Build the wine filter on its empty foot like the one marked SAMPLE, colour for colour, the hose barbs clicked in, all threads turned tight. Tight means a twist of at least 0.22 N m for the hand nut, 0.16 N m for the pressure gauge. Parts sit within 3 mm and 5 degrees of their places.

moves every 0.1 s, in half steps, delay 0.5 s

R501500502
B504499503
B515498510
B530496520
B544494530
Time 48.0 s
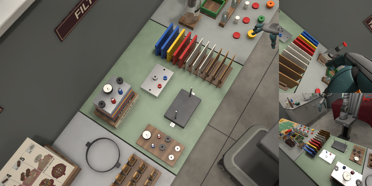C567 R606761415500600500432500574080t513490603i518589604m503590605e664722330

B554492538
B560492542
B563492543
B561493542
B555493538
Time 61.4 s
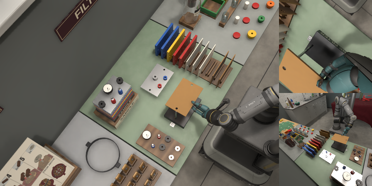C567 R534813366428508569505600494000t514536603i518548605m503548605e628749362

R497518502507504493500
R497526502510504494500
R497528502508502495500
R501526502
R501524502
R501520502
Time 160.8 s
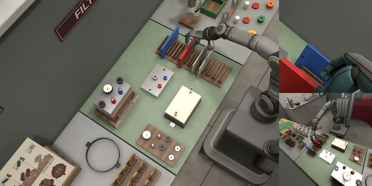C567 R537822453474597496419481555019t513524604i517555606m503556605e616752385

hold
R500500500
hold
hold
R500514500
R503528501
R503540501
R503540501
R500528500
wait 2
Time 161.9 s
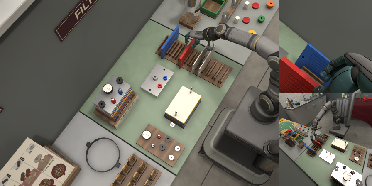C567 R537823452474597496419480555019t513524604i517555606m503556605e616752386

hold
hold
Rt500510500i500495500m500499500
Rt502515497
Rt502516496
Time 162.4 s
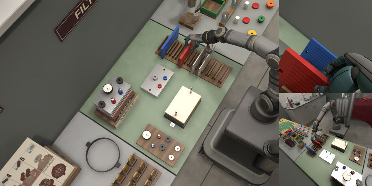C567 R537829452474597496419481555019t513524604i517555606m503556605e615753388

Rt503519492i500496499m500499500
Rt503519491i500492498
Rt503520490
Rt502520489m500496499
Rt502520489m500494499
Rt501519488m501492498
hold
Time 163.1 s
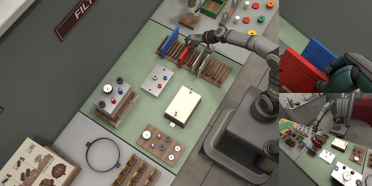C567 R537829452474597496419481555008t514534603i518555607m503555605e615753388

hold
R501482502
R501462502
R501430502500498500500
R500402500
R501374497502498499500
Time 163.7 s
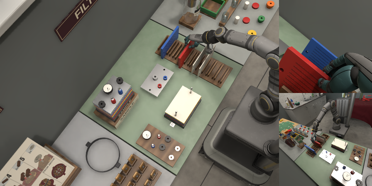C567 R537829452474597496419480555006t514538601i518557607m504557606e615753388

R502360492504494495500m499496498
R505366473514484489500m499494497
R510384451525470480500m499493497
R513412428538454471500t502516490
R516434409549442465500
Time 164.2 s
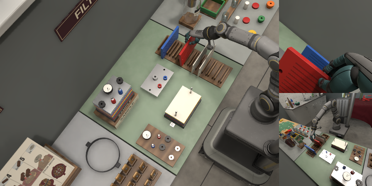C567 R537818452474597496419480555005t514539600i518557607m504557607e616751385

R517452404554434459500m500493497
R520464405558432456500
R521472409558430456500
R520476412558430456500e529502441
R519480417558430456500
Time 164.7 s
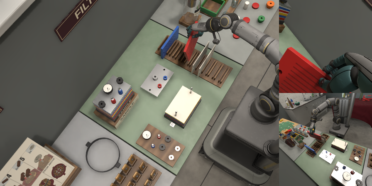C567 R539795445485599507408483537005t514540600i518558607m503558606e621749376

R516484421558432456500
R513490423558432456500
R508494426558432456500
R506498427557430455500
R501500431558430456500
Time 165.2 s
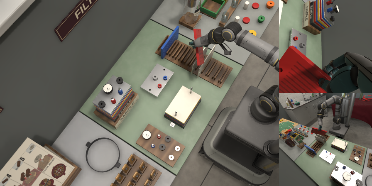C567 R543788427501590544401507487005t514540600i518558607m502558606e628749363

R498504430558432456500
R494508430558432456500
R488514429559432455500
R486520429558432456500
R479526426558430456500
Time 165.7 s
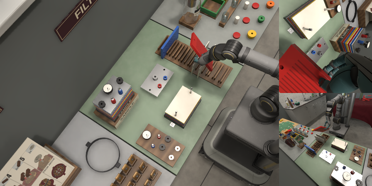C567 R546786412495565576424547455005t514540600i518558607m502558606e634750355

R475532423558430456500e508506490
R470540419558432456500
R468546416557434459500
R468554412550442464500
R469562410542450469500
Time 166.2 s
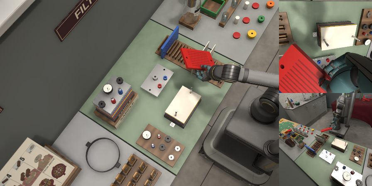C567 R543787398470535588467583455005t514540600i518558607m502558606e639752351

R475566416528464477500
R483568428518478487500
R490564443
R493558455
R495546470500498500500
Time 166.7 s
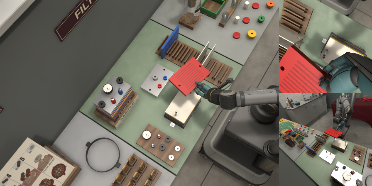C567 R536796381438515577507599486005t514540600i518558607m502558606e639752350

R497534483
R497518492
R499508498
Re501500494
hold
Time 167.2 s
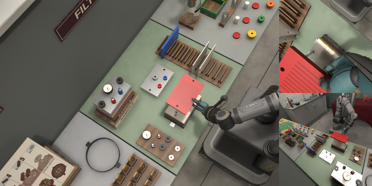C567 R533808367430512570516599499005t514540600i518558607m502558605e631751353

hold
hold
hold
hold
hold
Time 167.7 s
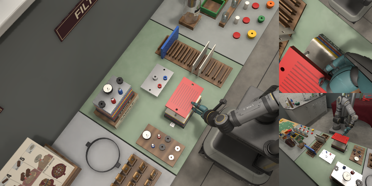C567 R533812366430513570516599498005t514540600i518558607m502558605e628750355

R500500504
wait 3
R500498504492500495500
R500500504486500492500
R499504506481500488500
R498508504481500488500
R498512504485502491500
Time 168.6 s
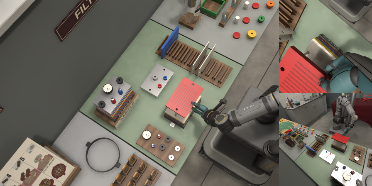C567 R533812366430513570516599498005t514540600i518558607m502558605e628750354

R499516503
R500518504
R501520502
R499520503
R501518502
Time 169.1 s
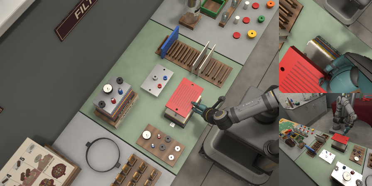C567 R533813366431522568521597490005t514540600i518558607m502558605e628750356

R501512502
R501506502
hold
hold
hold
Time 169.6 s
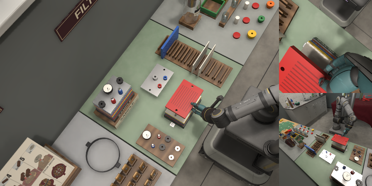C567 R533817366432527568524596486005t514540600i518558607m502558605e625749358

R498498501498498497500
R497500502495498496500
R497506502493498493500
R498516504493500493500
R498530504494500490500
R498540504494500490500
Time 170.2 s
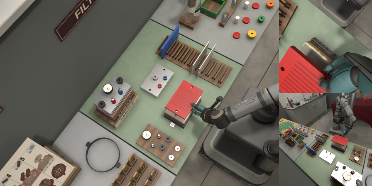C567 R533819366432527568524596486005t514540600i518558607m502558605e624749359

R499540503494500490500
R499534503495500492500
R499522503
R499510503496500498500
hold
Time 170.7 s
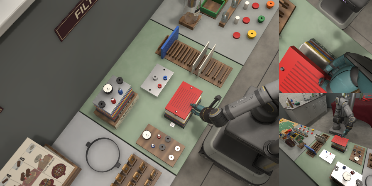C567 R532821366433532566528594483005t514540600i518558607m502558605e621749362

hold
hold
hold
R498502501t501508496i500494499m500496499
R499504503t499500500i500499500m500499500
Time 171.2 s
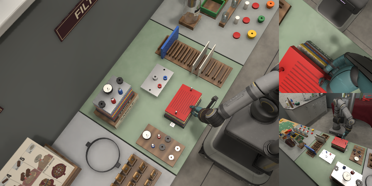C567 R532828366435538565533592479005t514540600i518558607m502558605e615749369

R501504502t500499500i500501500m500501500
Rt500499500i500501500m500501500
R506500498
R510500494
R515502490m500501500
R520502487
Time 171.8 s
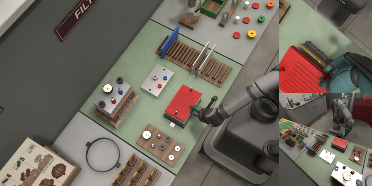C567 R532828366435539565534592479007t514539600i518559607m502558606e614749369

R526498486i500499499
R531492490497504499500
R536484508492516505500m500499499
R541478531481530512500t500495502i500499500m501498500
R543476553469550522500t499491503i500497500m501497500
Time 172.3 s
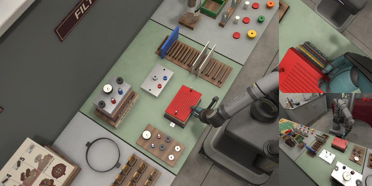C567 R533828366435539565533592479010t514538600i518561607m502560606e616749368

R542478566457564529500t499490503i500496499m501496500
R539484570451576535500t499492503i500496499m501495500e561518462
R534490569450580536500t500495502e546516471
R528492567450582536500t500497501i500498500e533512477
R524492565449582535500e522508486
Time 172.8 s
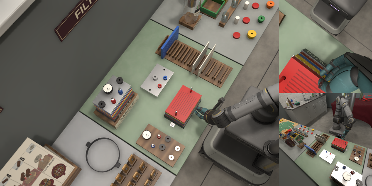C567 R540827365438540568530592474009t514537600i518559607m502560605e626749358

R517492565449580535500t500499500e512506490
R515492564449580535500t500499500e506504494
R509490567451580535500
R508488568451582535500
R503488572451582535500
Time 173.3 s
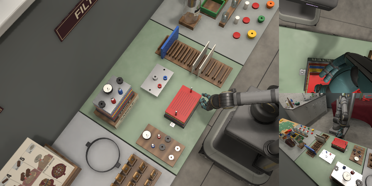C567 R548824379465552577488580441015t513526604i518555606m504554606e639752350

R501488573449582535500
R497488578450580536500
R496486583450580536500
R494486589450580536500
R495486593451580535500
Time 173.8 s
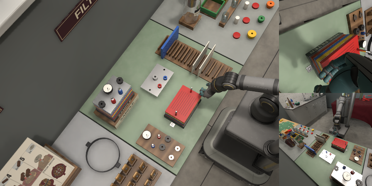C567 R552823391491574567437548439016t513525604i518554606m504554606e640753349

R495486598451580535500
R497486601450580534500
R498488605451580535500
R501490606453576534500
R504494604460566530500
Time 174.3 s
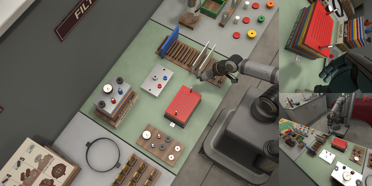C567 R552821405501592538404511475016t513525604i518554606m504554606e636751352

R508498599467554523500
R510506586479536516500
R513514572486522509500
R510518550
R506518532
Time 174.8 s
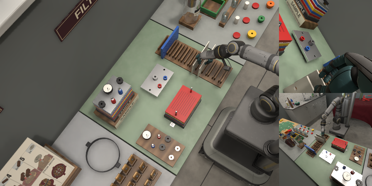C567 R551819424490599506405489530016t513525604i518554606m504554606e630749361

R503512517
hold
hold
hold
hold
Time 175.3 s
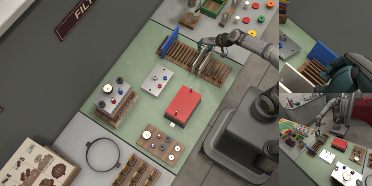C567 R552820440479598494418486556016t513525604i518554606m504554606e624749371

hold
hold
R499500498
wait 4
R500514500
R501528502501498502500
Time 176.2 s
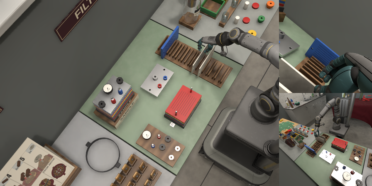C567 R552822442479598494418486556016t513525604i518554606m504554606e624749373

R501538502
R499540503
R499528503
hold
R500506500
hold
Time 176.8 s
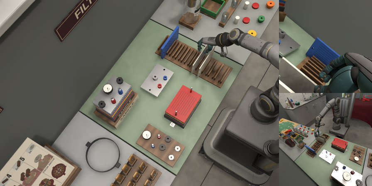C567 R552823442479597494418486556016t513525604i518554606m504554606e623749373

hold
hold
Rt501509499i500493498m500496500
Rt501510498
Rt501510498i500493498m500495500
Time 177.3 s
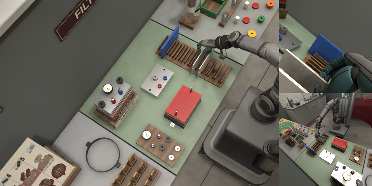C567 R552828442478597494418485555016t513525604i518554606m504554606e622749375

Rt502510497i499494498
Rt501510497
Rt501511496
Rt501512496i500495499
Rm500498499
Rm499497498
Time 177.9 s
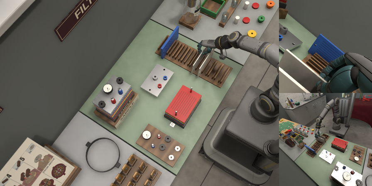C567 R552829442478597494418485555003t514533603i518548604m504550606e622749375

Ri500493498m499495498
hold
hold
R501484502
R501464502
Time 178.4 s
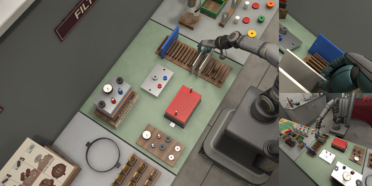C567 R552829442478597494418485555000t514537603i518549605m504549606e622749375

R499432503
R498406501
R499380498502500499500
R500366496503496498500
R499372479511484491500
R497388462523470483500
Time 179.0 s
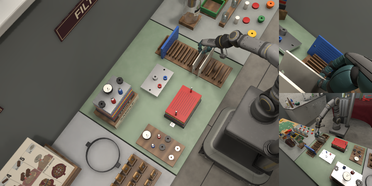C567 R553826442478597494418485555000t514537603i519549605m502549606e623749374

R495414439535454473500e513504454
R495436425544440468500
R497456417550432464500
R497468417552428462500
R498476421554428461500
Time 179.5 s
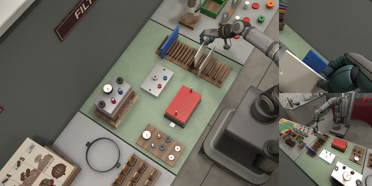C567 R552802440480598496415485551000t514537603i519549605m502548606e627749367

R497482424554428461500
R496486427554426461500
R496488429554426461500
R496492434554428461500
R493496436554428461500
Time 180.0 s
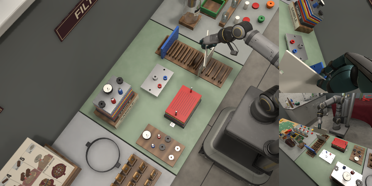C567 R552791426498597524400496508000t514537603i519549605m502548606e630750358

R491502437554428461500
R488506439554428461500
R485510439552428462500e516506488
R481514441552428462500
R478518438554428461500
